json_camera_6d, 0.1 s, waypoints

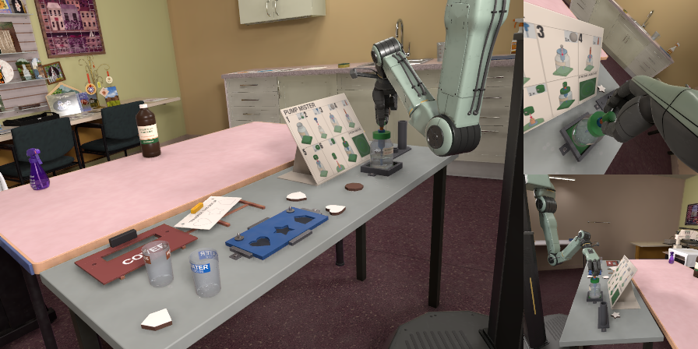R 408 -183 1368, 9 94 32, 32 -34 88, 18, tips 20 38 148, 31 75 149, 9 75 149, -13 51 68. Base. Camera 458, -9 -95 -31
{"arm": {"position": [0.408, -0.183, 1.368], "rotation": [-0.942, -0.021, 0.336, 0.323, -0.336, 0.885], "gripper": 0.018, "thumb": [0.020, 0.038, 0.148], "index": [0.031, 0.075, 0.149], "middle": [0.009, 0.075, 0.149], "ring": [-0.013, 0.051, 0.068]}, "base": [0.000, 0.000, 0.000]}

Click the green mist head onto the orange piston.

{"arm": {"position": [0.408, -0.180, 1.370], "rotation": [-0.946, -0.017, 0.324, 0.311, -0.334, 0.890], "gripper": 0.039, "thumb": [0.020, 0.027, 0.148], "index": [0.031, 0.086, 0.149], "middle": [0.009, 0.085, 0.149], "ring": [-0.013, 0.049, 0.075]}, "base": [0.000, 0.000, 0.000]}
